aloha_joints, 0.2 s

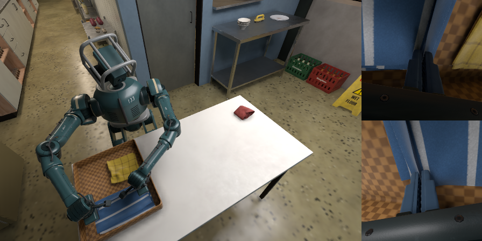R joints 99 22 -115 53 -65 97 106, 542 -229 827, -34 -7 -94, 92 17 -35, 2. L joints 89 3 -92 53 108 -97 -28, 498 -4 826, -33 -7 -94, -92 -18 34, 3. Torso joints 266. Base. Camera 931 105 1700, -66 20 -72, 32 95 -4
[1.553, 0.059, -1.613, 0.933, 1.889, -1.691, -0.490, 0.03, 1.728, 0.390, -2.016, 0.927, -1.128, 1.701, 1.850, 0.02, 0.266, 0.000, 0.000, 0.000]

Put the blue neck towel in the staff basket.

[1.562, 0.081, -1.619, 1.002, 1.867, -1.660, -0.448, 0.17, 1.745, 0.432, -2.014, 1.007, -1.143, 1.652, 1.883, 0.18, 0.266, 0.000, 0.000, 0.000]
